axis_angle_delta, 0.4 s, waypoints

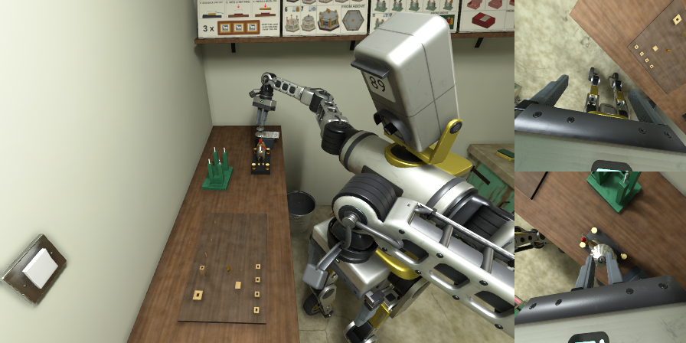R 65 -723 258, 31 12 -94, 37 -93 0, 21. L 379 140 378, 0 0 -100, 0 -100 0, 110. Base. Camera 596 275 809, -36 -71 -61, -88 47 -3

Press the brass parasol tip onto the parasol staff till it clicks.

right position: 2.2 2.8 2.1; rotation: 0.01 -0.65 0.76 0.6; gripper: 3.5
left position: 0.0 0.0 0.0
base: 0.0 0.0 0.0
